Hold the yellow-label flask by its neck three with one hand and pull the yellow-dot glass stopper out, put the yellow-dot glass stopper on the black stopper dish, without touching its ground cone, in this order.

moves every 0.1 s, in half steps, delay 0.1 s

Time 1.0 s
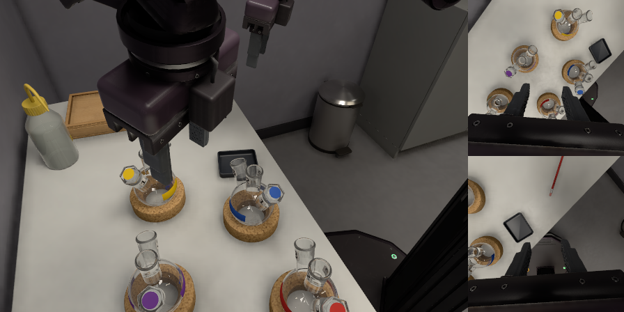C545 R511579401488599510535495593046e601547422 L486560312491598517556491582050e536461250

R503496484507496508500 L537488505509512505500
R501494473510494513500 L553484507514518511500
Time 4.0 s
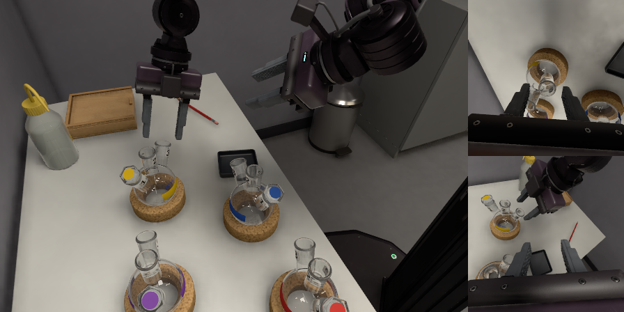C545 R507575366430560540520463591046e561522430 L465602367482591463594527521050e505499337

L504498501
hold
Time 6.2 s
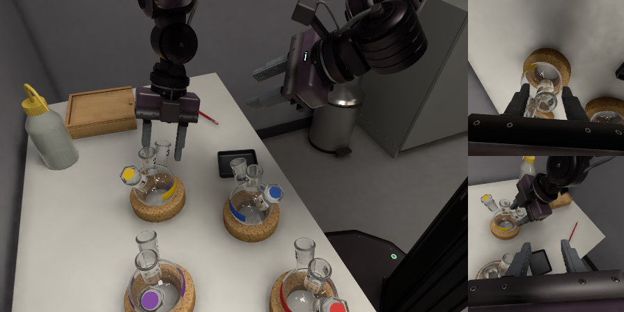C545 R508575366430560540520463591046e562522431 L464612362483591462594527522050e508505338

L504498498499500502464
hold
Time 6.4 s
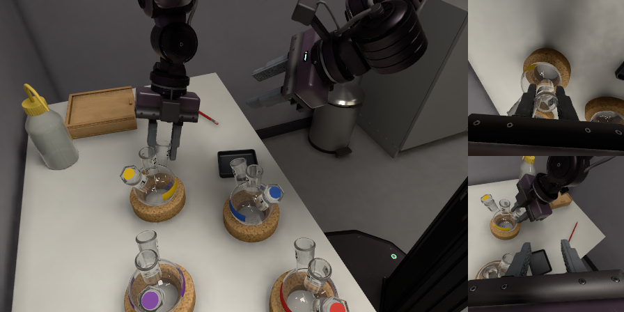C545 R508575366430560540520463591046e562522431 L464612362483591462594527522029e508505338

hold
hold
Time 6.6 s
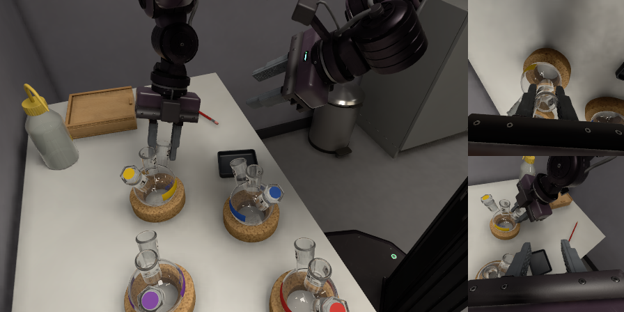C545 R508575366430560540520464591046e562522431 L464612362482591462594528522029e508505338

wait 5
L503498497
hold
hold
hold
L504486498
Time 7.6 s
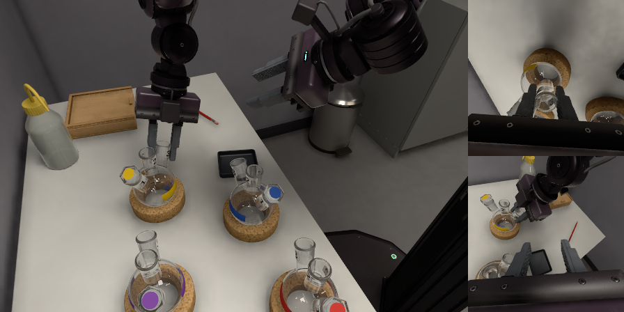C545 R508575366430560540520464591046e562522431 L464612362482591462594528522029e508505338

R500500500500498503500 L504470498
R498500499502498504500 L503452503500498500500
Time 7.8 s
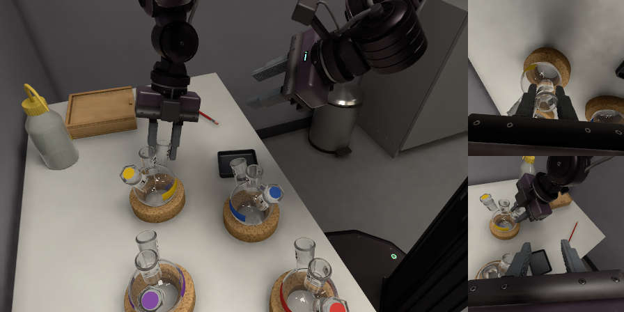C545 R508575366430560539520464591046e562522431 L465610362482591462594528522029e507504337

R497502497503498503500 L509440508501494498500
R493502497505498504500 L521446522501482498500e496474517
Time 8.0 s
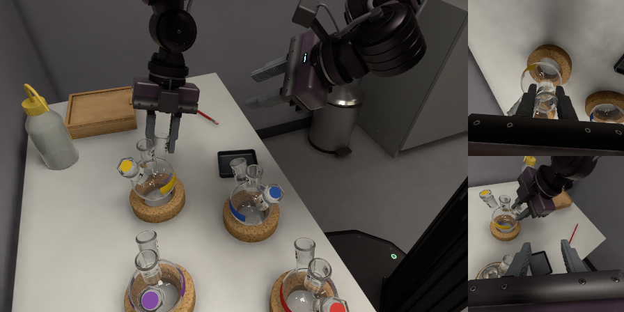C545 R507575366429558539520463591046e561521431 L465605362483591462593527523029e505501335

R490502497503498505500 L530460532500472497500e509480549
R488504498503498505500 L536474542500466497500e519490562
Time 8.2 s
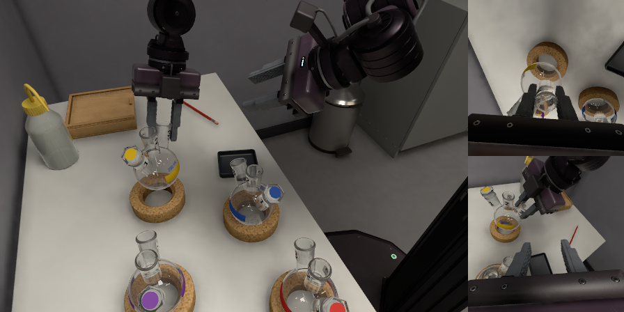C545 R506576365428556540520462590046e560521429 L467600365487591462591526531029e504498335

R486508499505498507500 L536484542500464497500e527498565
R485506493507496508500 L537488540501464496500e531502564
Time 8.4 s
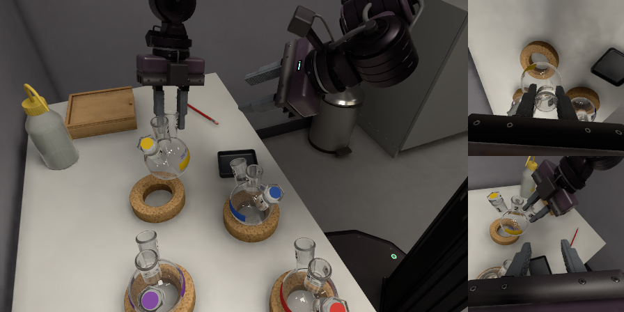C545 R504576365427555540520461590046e559520428 L470598368492592461588525540029e505497341

R485504493507496508500 L537488540503466497500e532500562
R487504494505496507500 L538488539501466498500e538500564
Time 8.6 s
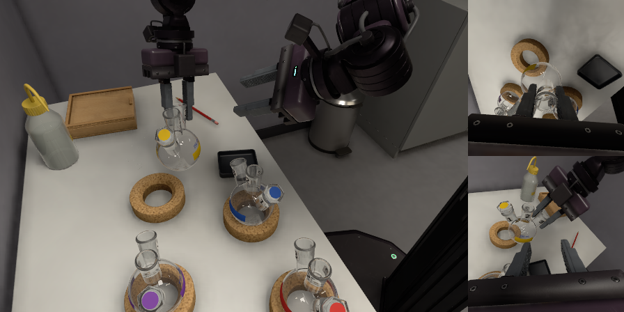C545 R502577364424551541520459589046e558519426 L474597374501592461580523555029e508496347

R489504494503496505500 L538486539500466497500e548504565
R493502497503498505500 L538486539500466497500e554510564
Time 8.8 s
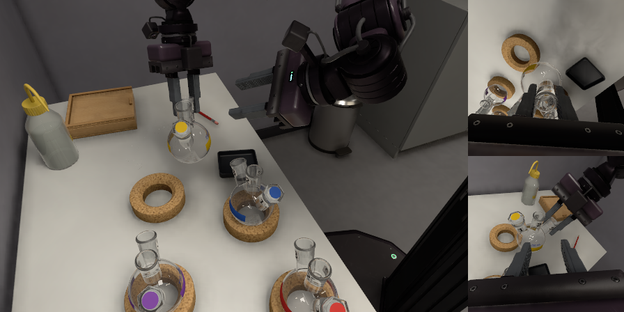C545 R500578364422548540520458588046e557518424 L478596379507592462572522565029e512496353

R496502499 L535486539501466498500e554518557
R498502499502498501500 L532488531501474498500e542514537
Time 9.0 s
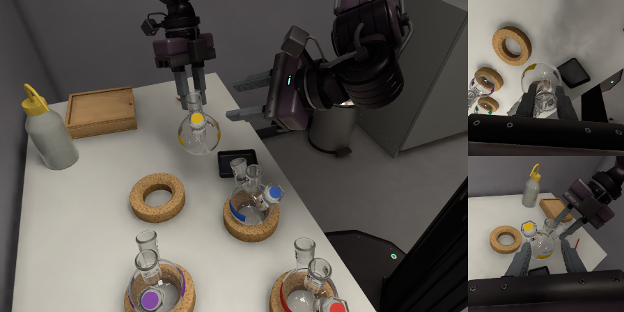C545 R499578363421546541520457588046e557518423 L481595383513592463563521575029e517497360

R498500499502498501500 L525490517501484498500e523508519
L515492504500492500500
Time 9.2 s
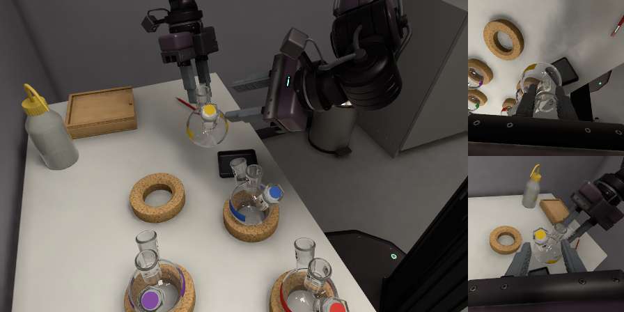C545 R499579363421546540519456588046e557517422 L484594387517592465557520580029e521498365

hold
hold
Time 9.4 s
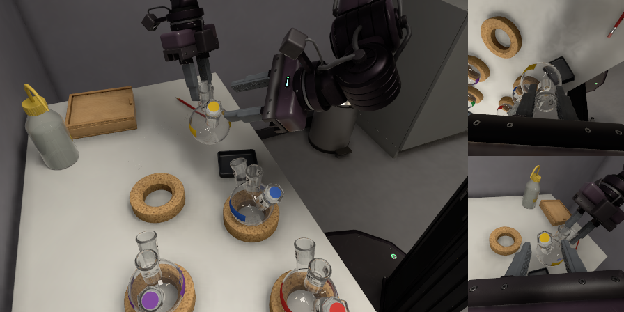C545 R498579363421546540520456588046e556517422 L484594388518592466555520581029e523499366

hold
hold
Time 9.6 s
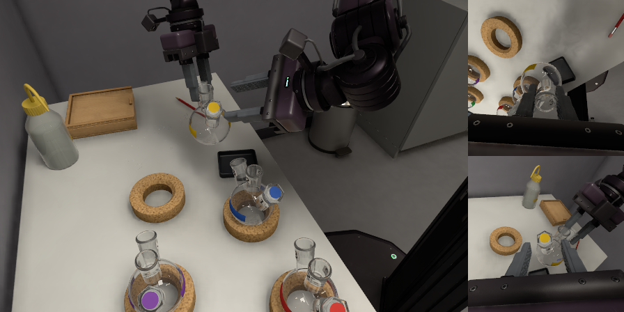C545 R498579363421546540519456588046e556517422 L484594388518592466555520581029e523499366

hold
R495504503499502502500
R482512509
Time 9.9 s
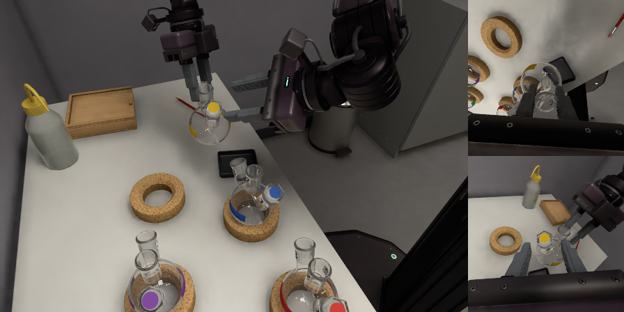C545 R498579363421546540519456588046e556517422 L484594388518592466555520581029e523499366

R471518513
R465520518500502503500
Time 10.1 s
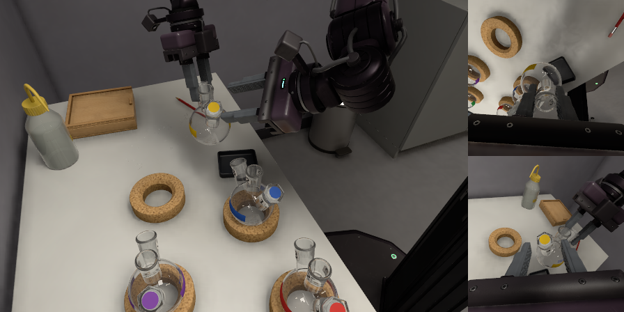C545 R496580364421545541521457588046e557517422 L484594388518592466555520581029e523499366

R471518517
R480512512500500500500
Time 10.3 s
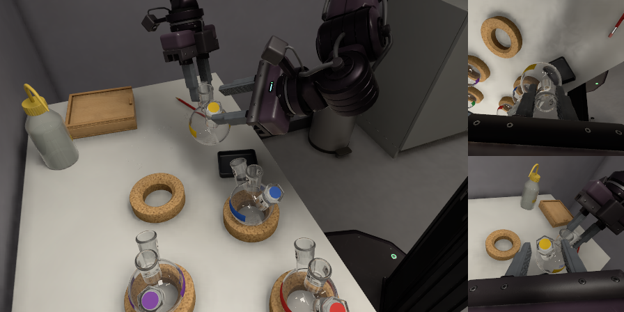C545 R492583366421545541522457588046e557518421 L484594388518592466555520581029e523499366

R492504507
R500500503
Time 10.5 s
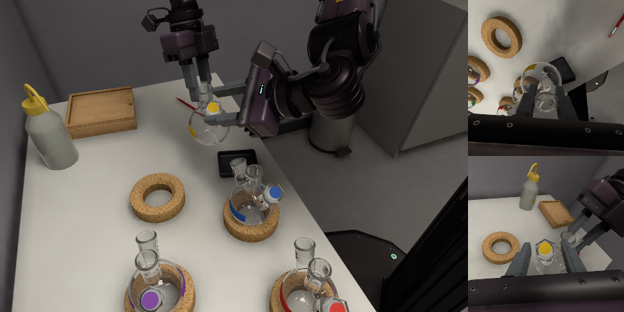C545 R489584367421545542522457588046e557518421 L484594388518592466555520581029e523499366

hold
hold
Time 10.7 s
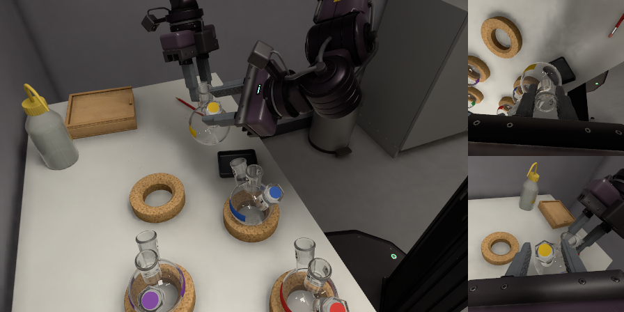C545 R489584367421545542522457588046e557518421 L484594388518592466555520581029e523499366

hold
hold
R501498498
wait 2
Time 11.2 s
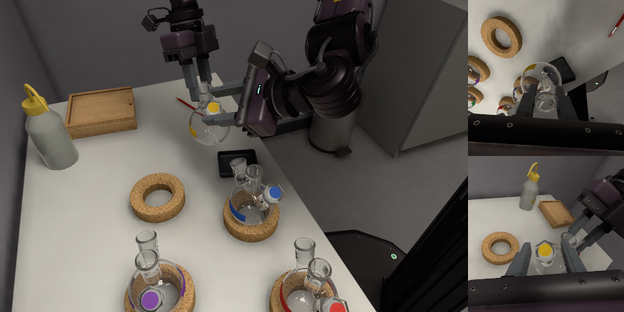C545 R489584367421545542522457588046e557518421 L484594388518592466555520581029e523499366

hold
R503498500500500500460
R503498500500500500460
R503500500500500500460
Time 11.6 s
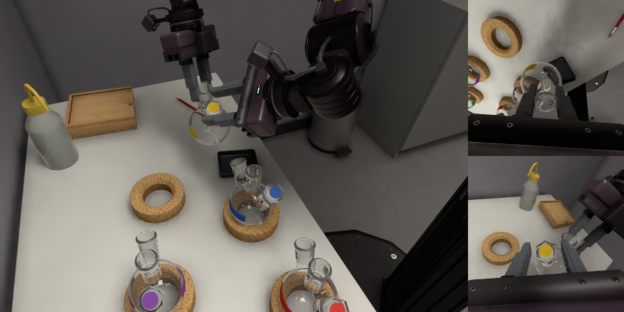C545 R489584367421545541522457588046e557518421 L484594388518592466555520581029e523499366

hold
R503498500500500500465
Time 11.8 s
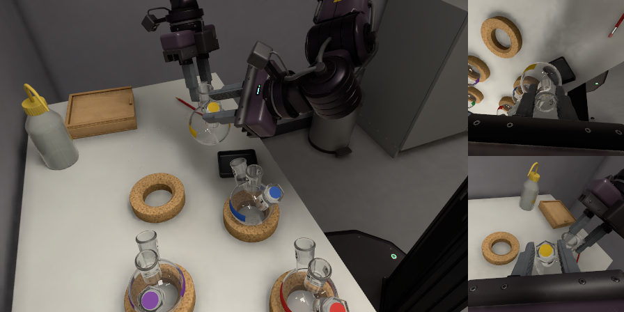C545 R489584367421545541521457588030e557518420 L484594388518592466555520581029e523499366

hold
R503496500500496497500
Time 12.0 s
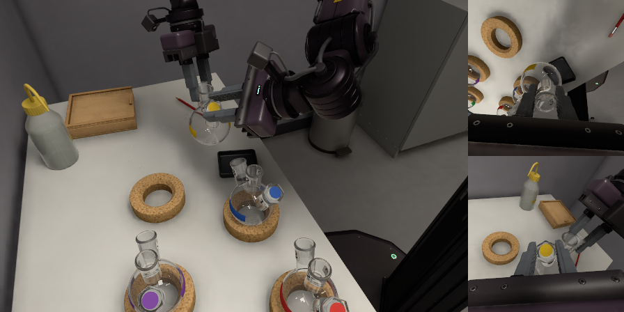C545 R489584367421545542521457588029e557518420 L484594388518592465555520581029e523499366

R504494498501486493500
R503490497503476490500 L505496497500500500500
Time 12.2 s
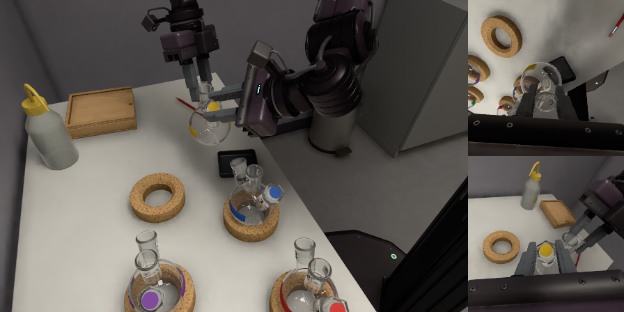C545 R489584367421546539518456588029e557518421 L484594388518592465555520581029e523499366

R501490496504470485500
R502490494505468484500
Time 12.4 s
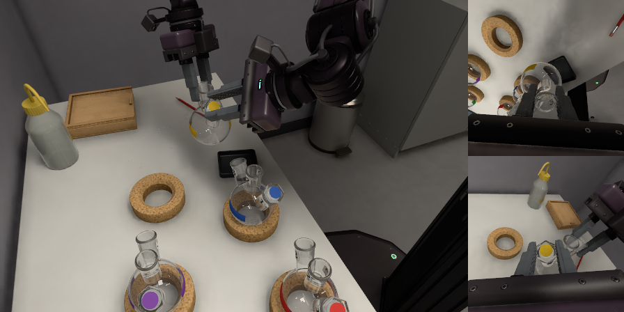C545 R489584366419550531507455589029e556517425 L484593387518592465555520581029e523498366

R503488493504468485500
R505486491503470487500
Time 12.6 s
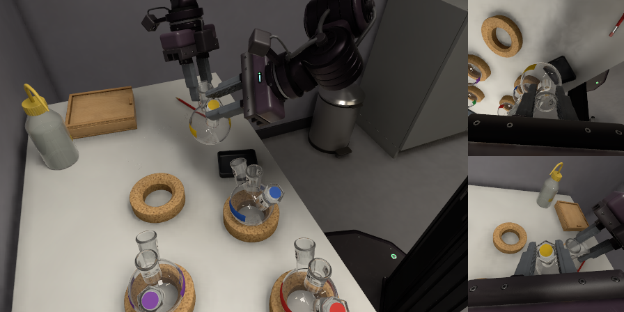C545 R489583366419555522493453588029e557516431 L484594388518592465555520581029e523498366

R505486491503476487500
R503480490502484491500
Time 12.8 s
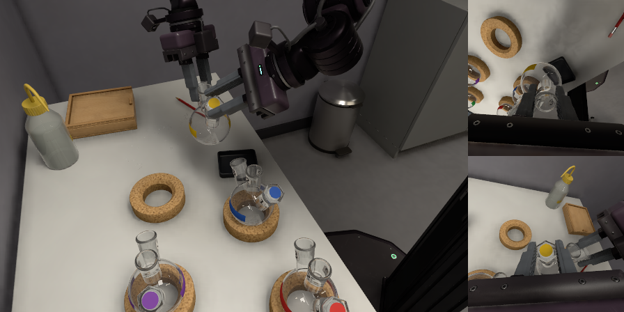C545 R489581365420559514481453586029e557514436 L484594388518592465555520581029e523498366

R506474487501490496500
R506472487
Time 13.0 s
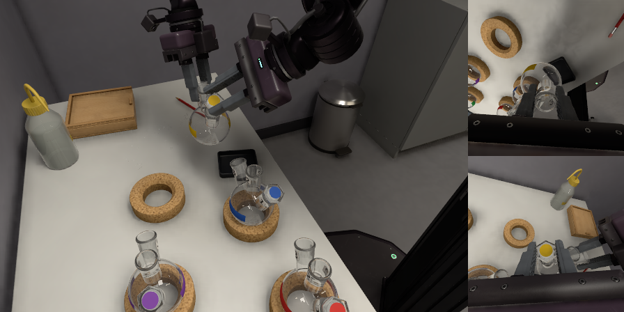C545 R489579364422561510475453585029e558515438 L484594388518592465555520581029e523498366

R506474487
R503482490
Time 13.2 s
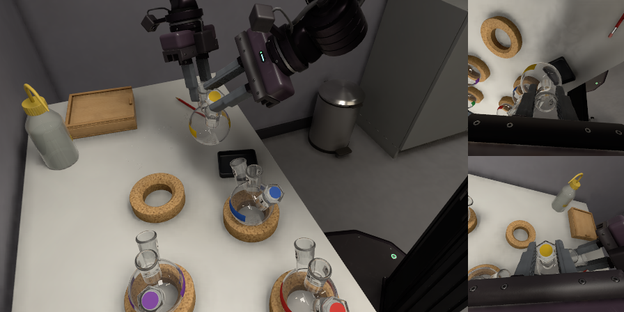C545 R490576362422561509474454585029e558515439 L484594388518592465555520581029e523498366

R504492495
hold
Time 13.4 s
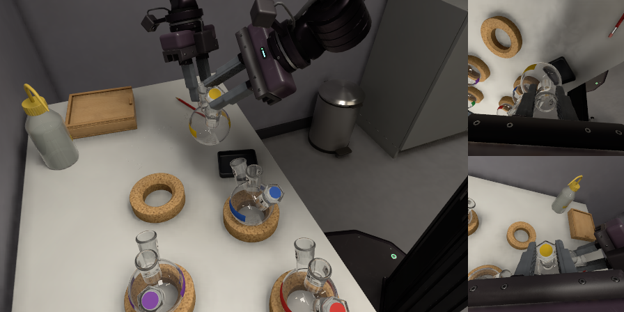C545 R490575361422561510474453585029e559515438 L484594388518592465555520581029e523498366

hold
hold
R511494499 L503496490500504500500
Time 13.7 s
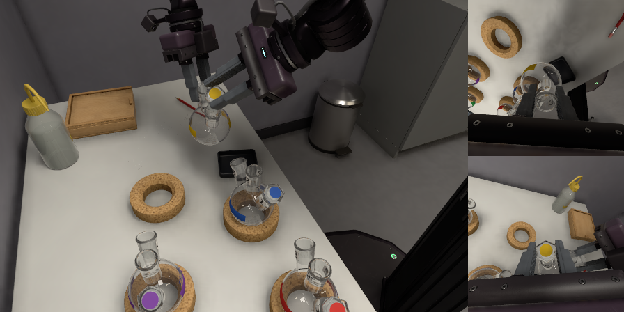C545 R490575361422561510474453585029e559515438 L484594388518592465555520581029e523498366

R523492500 L498498480500510500500
R534502509493508499500 L491500470499518502500
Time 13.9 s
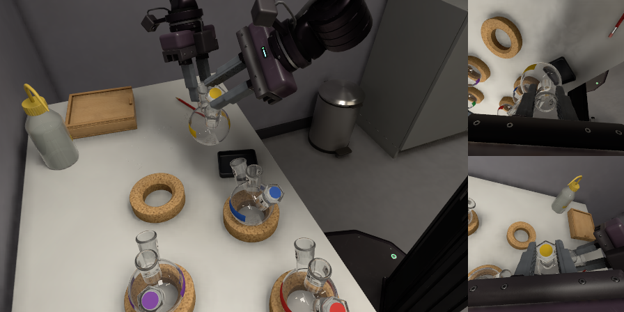C545 R491574361422561510474454585029e559515439 L484594387518592465556520581029e522498366

R539514519484516500500 L485502462497524503500
R528530525480520502500 L479502460499528504500
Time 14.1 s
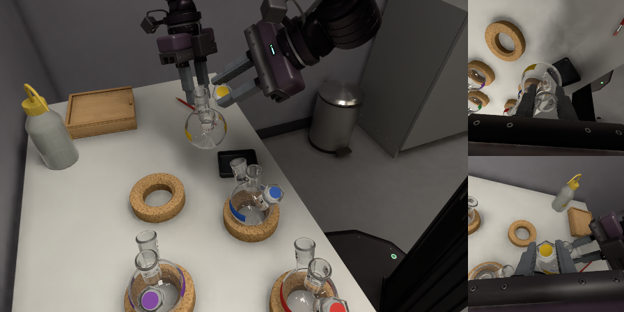C545 R494574362422562510476456586029e560516440 L482595385515592464561520577029e520498364

R513540531477522502500 L479502460500530503500
R508546532476524501500 L477504458499530502500
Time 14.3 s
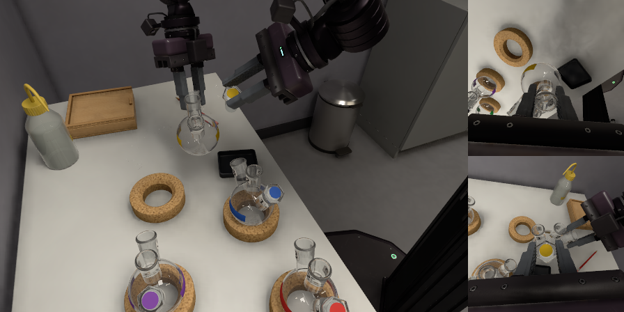C545 R498577365423562511483462591029e561516442 L479595381509592462568522570029e514495358

R509546533476524501500 L477506461497530503500
R511546534476522501500 L479504462497530503500
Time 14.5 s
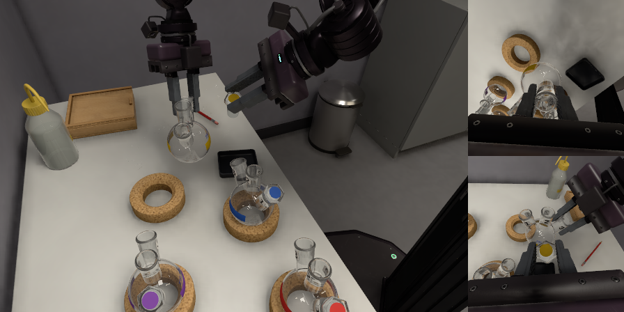C545 R498583368423563513492471595029e562517443 L476596377504592461576522561029e510492353

R511548534476522501500e512510510 L476502463497530503500
R509556533477524502500 L476504463497530503500
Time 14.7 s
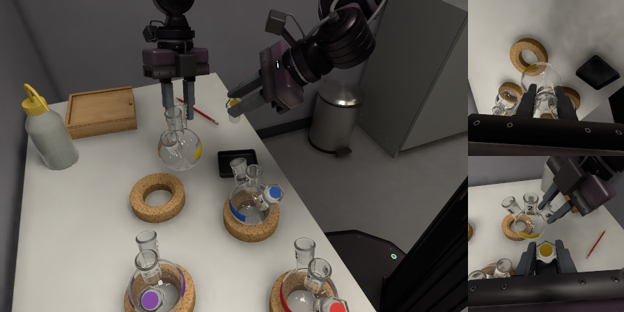C545 R499588372424564513500480598029e563518445 L473597373498592460582524552029e508491349

R508560532479522501500 L476508463497530503500
R507568526482518501500 L475512464497530503500
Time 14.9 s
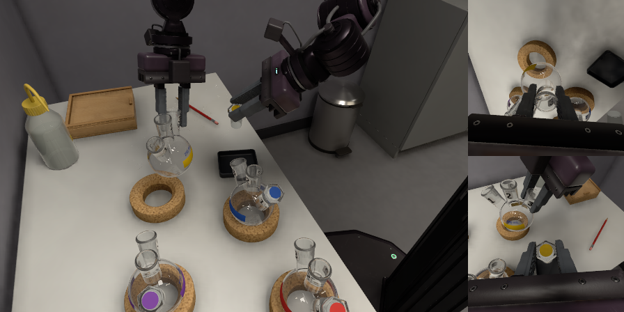C545 R500594376425565515510489599029e564519445 L470598369493591460587525542029e505489346

R508576519484514500500 L476518465497528503500e493510477
R505576509490508500500 L485530477499520502500e501530486
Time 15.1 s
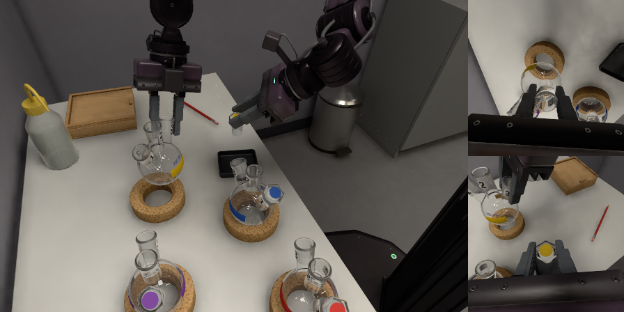C545 R500602379426566515517496598029e567522445 L467599365487591461591526531029e504488343

R505568504 L494540488499510502500e512546502
R503548500 L500534497e517542511
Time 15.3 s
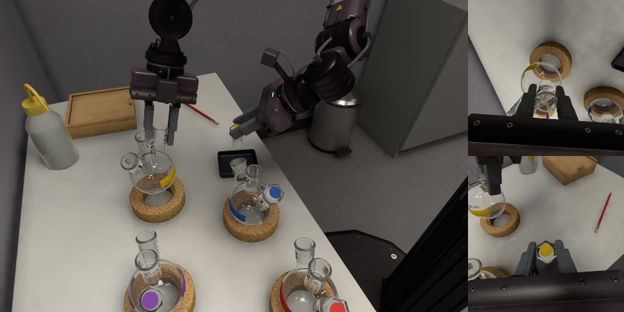C545 R500608380427566515520499598029e568525442 L465602362484591461593527524029e503491340

R503530503 L503522500e514530509
R504512501 L504508501e509516508
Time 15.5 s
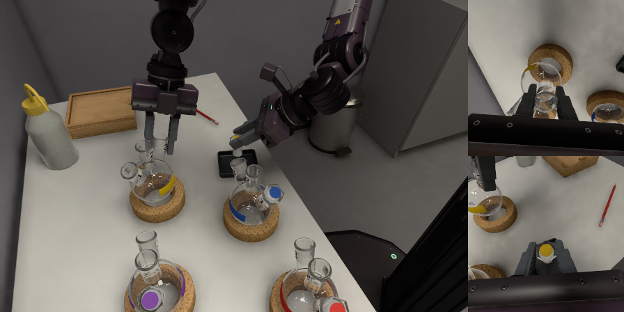C545 R500617380427567515520500598029e569527439 L464607361482591461594527521029e505495341

R504502501 L503500500500500500500
L503496500
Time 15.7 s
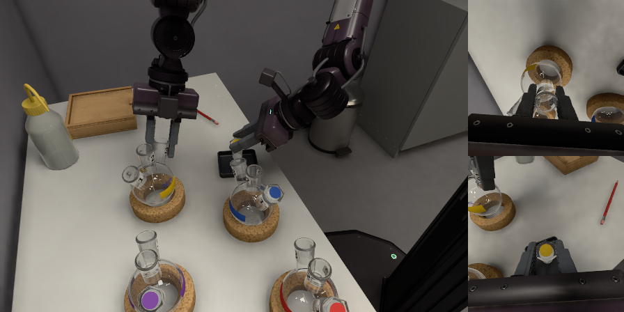C545 R500618381427567515520500598029e569528438 L464609362482591462594527522029e505497341

hold
R503500500
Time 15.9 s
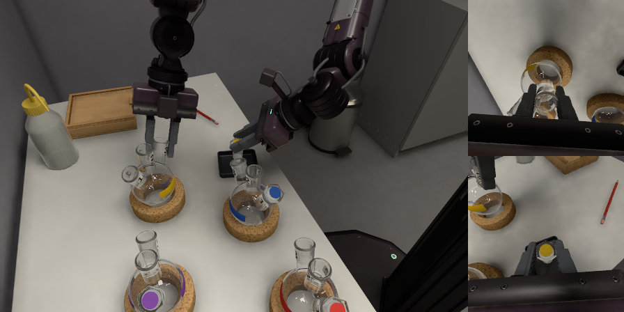C545 R501618380427567515520500598029e569528438 L464609362483591462594527522029e505497341

R503506500500502503500 L504500501
R503514500 L504504501
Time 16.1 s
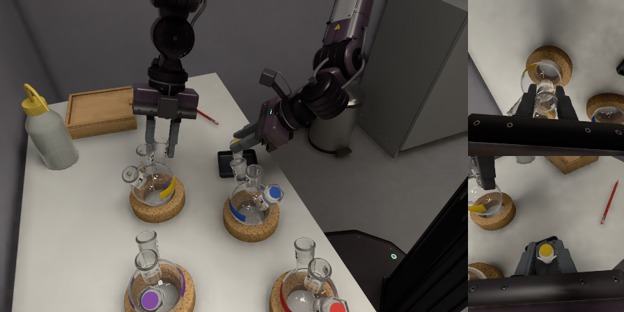C545 R501619380427567515520500598029e569528438 L464609362483591462594527522029e505497341

R501522498500500503500 L506506499e509520505
R503526497 L504506498e509522502
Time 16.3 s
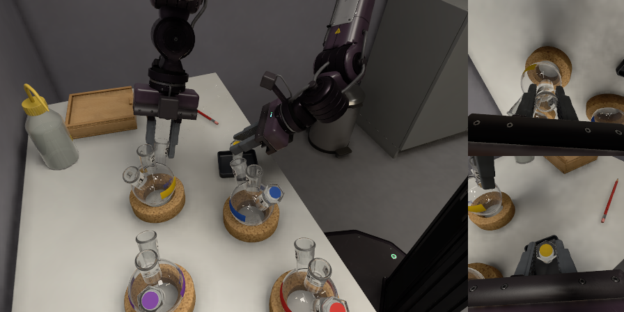C545 R500620380426566516521500598029e570528436 L464610362483591462594527522029e506497341

R504522498500500503500 L504508498e511520506
R503512500 L504506501e511516509
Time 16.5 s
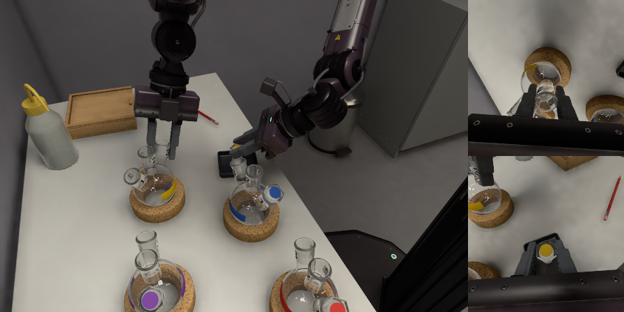C545 R500623380426565516521500598029e570530434 L464611362483591462594527522029e506499341

R504506501
hold
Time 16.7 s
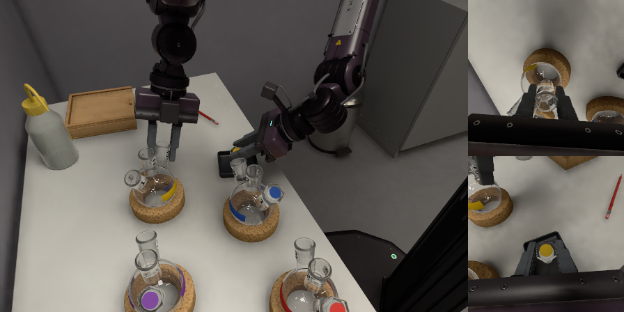C545 R500624380425564516521500598029e570530432 L464612362482591462594527522029e507501341

hold
R503506503500500497521 L503500500501500498521
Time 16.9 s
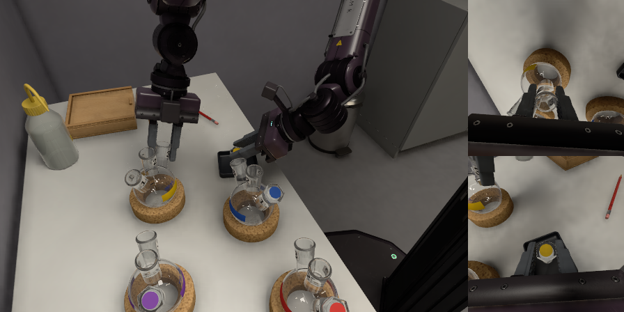C545 R500624380425564516521500598029e570530432 L464612362482591461594528521029e507501341

hold
hold
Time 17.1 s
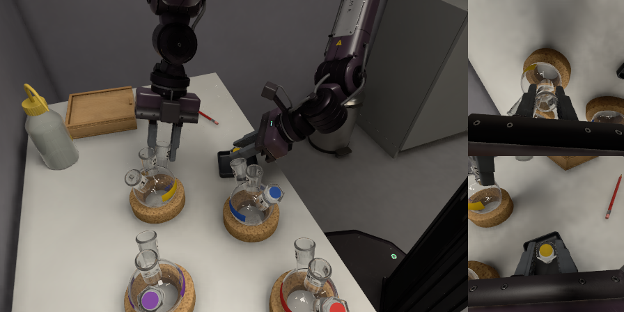C545 R500624380425564516521500598029e570530432 L464612362482591461594527521029e507501341

hold
hold
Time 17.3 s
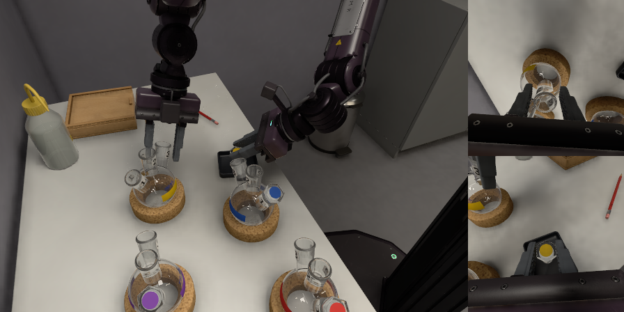C545 R500624380425564516521500598029e570530432 L464612362483591462594527521049e507501341

hold
R504496498
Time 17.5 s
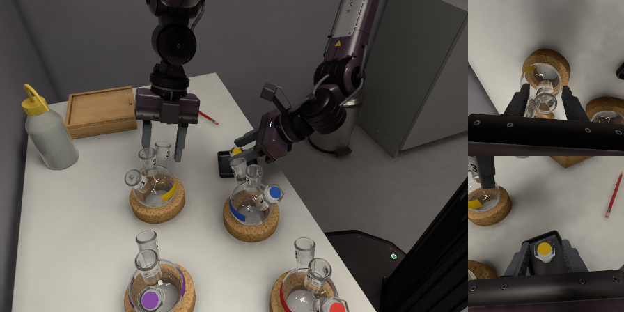C545 R500625380426565516521500598050e570531432 L464612362483591462594527522050e507501341

R503488500 L507488501
R504478501 L508478506
